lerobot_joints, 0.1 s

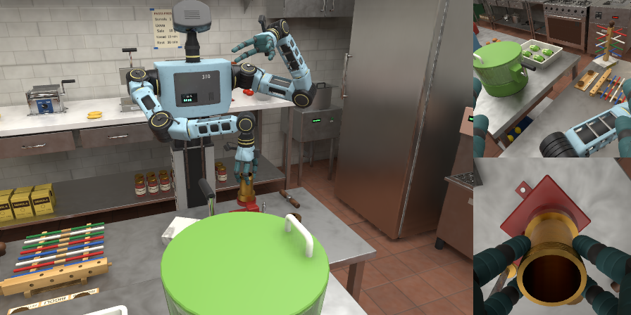R joints 61 -6 -71 69 -125 98 112, 449 94 174, 0 0 -100, -71 70 0, 33, tips 19 -25 130, 19 24 131, -19 26 131, -19 -26 130. L joints 60 49 -3 133 -90 82 -76, 407 134 621, 62 -72 -30, -78 -62 -10, 112, tips 19 66 131, 19 -66 131, -19 -66 131, -19 66 131. Torso joints 772. Base. Camera 1517 -309 733, -87 30 -38, 33 94 -1
{"right_j1.pos": 61.0, "right_j2.pos": -6.3, "right_j3.pos": -70.8, "right_j4.pos": 68.9, "right_j5.pos": -125.1, "right_j6.pos": 98.1, "right_j7.pos": 112.2, "right_grip.pos": 29, "right_thumb_x.pos": 19.2, "right_thumb_y.pos": -24.7, "right_thumb_z.pos": 130.1, "right_index_x.pos": 18.6, "right_index_y.pos": 24.3, "right_index_z.pos": 130.8, "right_middle_x.pos": -18.6, "right_middle_y.pos": 26.0, "right_middle_z.pos": 130.5, "right_ring_x.pos": -18.6, "right_ring_y.pos": -25.8, "right_ring_z.pos": 130.4, "left_j1.pos": 59.7, "left_j2.pos": 49.2, "left_j3.pos": -3.3, "left_j4.pos": 132.8, "left_j5.pos": -90.1, "left_j6.pos": 81.6, "left_j7.pos": -76.2, "left_grip.pos": 100, "left_thumb_x.pos": 18.6, "left_thumb_y.pos": 66.1, "left_thumb_z.pos": 131.0, "left_index_x.pos": 18.6, "left_index_y.pos": -66.2, "left_index_z.pos": 131.0, "left_middle_x.pos": -18.6, "left_middle_y.pos": -66.2, "left_middle_z.pos": 131.0, "left_ring_x.pos": -18.6, "left_ring_y.pos": 66.2, "left_ring_z.pos": 131.0, "t1.pos": 772.1, "forward.pos": 0.0, "left.pos": 0.0, "turn_left.pos": 0.0}

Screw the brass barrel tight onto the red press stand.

{"right_j1.pos": 61.0, "right_j2.pos": -6.5, "right_j3.pos": -70.7, "right_j4.pos": 68.7, "right_j5.pos": -125.1, "right_j6.pos": 98.1, "right_j7.pos": 112.6, "right_grip.pos": 38, "right_thumb_x.pos": 19.2, "right_thumb_y.pos": -31.2, "right_thumb_z.pos": 130.0, "right_index_x.pos": 18.6, "right_index_y.pos": 32.3, "right_index_z.pos": 130.8, "right_middle_x.pos": -18.6, "right_middle_y.pos": 33.4, "right_middle_z.pos": 130.5, "right_ring_x.pos": -18.6, "right_ring_y.pos": -32.8, "right_ring_z.pos": 130.4, "left_j1.pos": 59.7, "left_j2.pos": 49.2, "left_j3.pos": -3.4, "left_j4.pos": 132.8, "left_j5.pos": -90.1, "left_j6.pos": 81.6, "left_j7.pos": -76.2, "left_grip.pos": 100, "left_thumb_x.pos": 18.6, "left_thumb_y.pos": 66.1, "left_thumb_z.pos": 131.0, "left_index_x.pos": 18.6, "left_index_y.pos": -66.2, "left_index_z.pos": 131.0, "left_middle_x.pos": -18.6, "left_middle_y.pos": -66.2, "left_middle_z.pos": 131.0, "left_ring_x.pos": -18.6, "left_ring_y.pos": 66.2, "left_ring_z.pos": 131.0, "t1.pos": 772.1, "forward.pos": 0.0, "left.pos": -0.3, "turn_left.pos": 0.0}
